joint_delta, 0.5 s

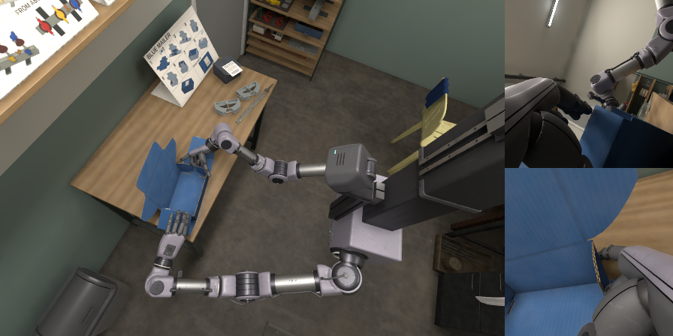R joints 54 -8 74 30 -90 44, 700 -47 878, -12 80 -58, 96 -5 -27, 96, tips 26 -32 114, 29 136 105, 5 40 64, -11 38 58, -27 36 54. L joints 65 19 40 106 -101 -103, 671 193 907, 33 -83 -46, 39 56 -73, 96, tips 15 12 123, 26 -102 126, 5 -106 125, -16 -106 122, -39 -99 105. Torso joints 218. Base. Camera 429 355 1940, 3 -43 -90, -96 -27 10

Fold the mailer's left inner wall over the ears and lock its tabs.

R492501507500504494500t494503501i500499502m500500500r500500501l500499500 L458478631454554578500t500500500i501497499m500500500r500500500l499497498 B500500500
